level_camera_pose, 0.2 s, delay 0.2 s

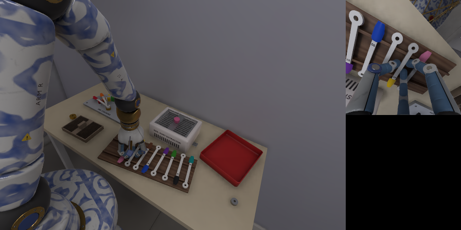R -104 547 416, 1 100 0, -93 0 36, 15, tips 0 -16 147, 13 7 147, -13 8 147. Base. Camera 1323, 6 64 77, 100 -9 0
R474637354501600500407500536015t500500500i500500500m500500500 B500500500

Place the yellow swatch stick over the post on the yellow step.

R474636354501600500407500536000t500503498i496498499m503497498
